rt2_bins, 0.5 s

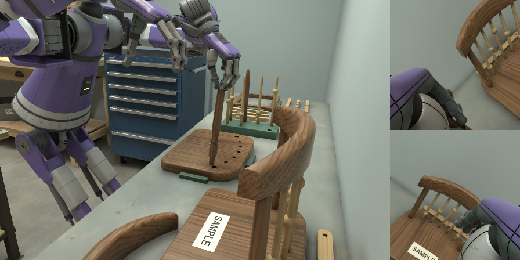R 487 -337 368, 0 0 -100, 100 -1 0, 96, tips 15 -12 123, 21 106 124, 4 106 125, -13 107 122. L 556 -81 284, 0 0 -100, -96 27 0, 5, tips 15 -35 124, 24 -52 125, 6 -58 125, -11 -39 58. Base. Camera 761 -858 448, -31 88 -35, 94 34 2

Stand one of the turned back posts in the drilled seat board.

0 128 128 128 128 128 128 0 128 128 128 128 128 128 128 128 128 128 128 128 125 127 128 129 120 128 255 128 128 128 128 128 128 128 128 128 128 128 128 128 128 128
